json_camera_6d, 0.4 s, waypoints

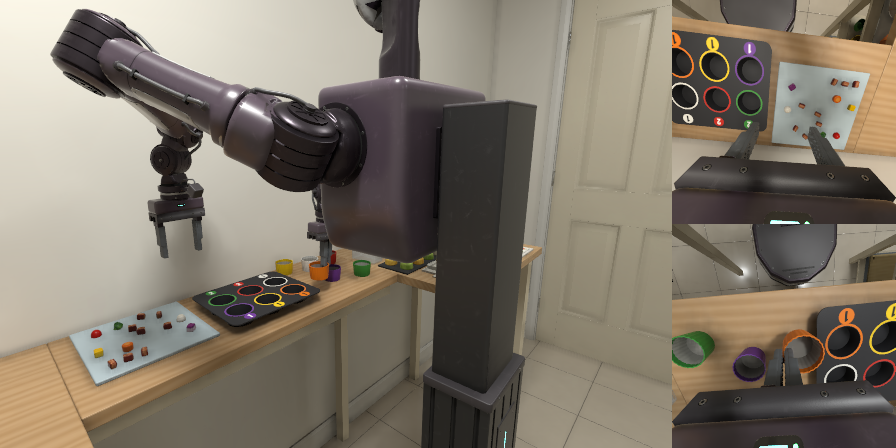R -31 111 1092, -3 98 18, -70 11 -71, 3. L -364 58 863, 2 97 22, -69 17 -71, 70. Base. Camera 442, -2 -97 -23
{"right": {"position": [-0.031, 0.111, 1.092], "rotation": [0.712, 0.151, -0.685, -0.701, 0.107, -0.705], "gripper": 0.003}, "left": {"position": [-0.364, 0.058, 0.863], "rotation": [0.728, 0.141, -0.671, -0.686, 0.173, -0.707], "gripper": 0.070}, "base": [0.000, 0.000, 0.000]}

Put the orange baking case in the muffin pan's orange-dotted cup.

{"right": {"position": [-0.086, 0.110, 1.048], "rotation": [0.713, 0.140, -0.687, -0.700, 0.112, -0.705], "gripper": 0.000}, "left": {"position": [-0.426, 0.173, 0.781], "rotation": [0.735, 0.141, -0.663, -0.677, 0.179, -0.713], "gripper": 0.029}, "base": [0.000, 0.000, 0.000]}
